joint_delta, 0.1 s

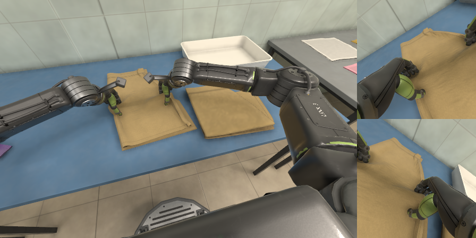R joints 80 34 -86 98 50 -64 69, 565 -69 799, 2 16 -99, 100 9 3, 55, tips 16 11 124, 21 79 126, 4 83 125, -12 81 122, -28 83 109. L joints 80 42 -86 105 47 -69 79, 550 127 800, 4 -16 -99, -100 -9 -3, 53, tips 15 -12 125, 21 -80 125, 4 -81 125, -12 -80 121, -27 -84 109. Torso joints 279. Base. Head -14 52. Camera 95 -18 1241, 60 -15 -79, -24 -97 0

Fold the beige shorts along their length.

R498500499498501500500484t499504500i500499500m500495500r500497500l500497500 L500500500499500500500495t500497500i500502500m500502500r500502500l500504500 B500500500
